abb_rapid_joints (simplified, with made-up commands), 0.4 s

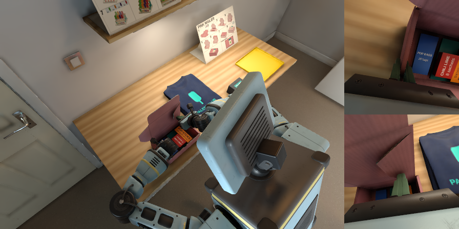R joints 108 27 -88 115 31 -86 88, 574 -56 142, 77 6 -64, 4 -100 -4, 0. L joints 113 37 -97 114 68 -80 82, 488 136 46, 24 1 -97, 1 -100 -1, 9. Torso joints 392. Base. Camera 160 356 1090, 41 -35 -84, -66 -75 0
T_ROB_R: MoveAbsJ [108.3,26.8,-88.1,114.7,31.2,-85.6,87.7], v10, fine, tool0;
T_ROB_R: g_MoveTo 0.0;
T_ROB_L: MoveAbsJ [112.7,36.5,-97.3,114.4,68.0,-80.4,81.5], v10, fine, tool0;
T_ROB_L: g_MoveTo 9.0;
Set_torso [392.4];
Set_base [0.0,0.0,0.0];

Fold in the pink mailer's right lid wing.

T_ROB_R: MoveAbsJ [109.2,25.2,-88.8,111.9,31.8,-85.7,87.8], v30, fine, tool0;
T_ROB_R: g_MoveTo 0.2;
T_ROB_L: MoveAbsJ [112.6,36.5,-97.3,114.3,67.9,-80.1,81.0], v10, fine, tool0;
T_ROB_L: g_MoveTo 0.1;
Set_base [0.0,-0.1,0.0];
